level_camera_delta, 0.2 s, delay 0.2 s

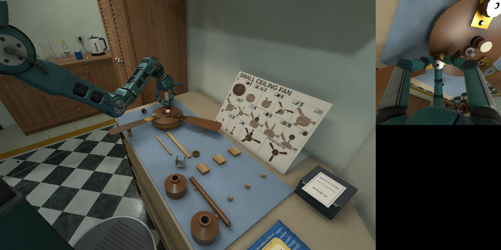R -129 476 881, 0 100 0, -74 0 -67, 24, tips 0 -20 152, 17 10 152, -18 10 152. Base. Camera 566, -1 58 81, 100 2 0

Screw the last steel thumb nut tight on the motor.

R500501500500528500480t500513494i483490491m516490491 B500500500
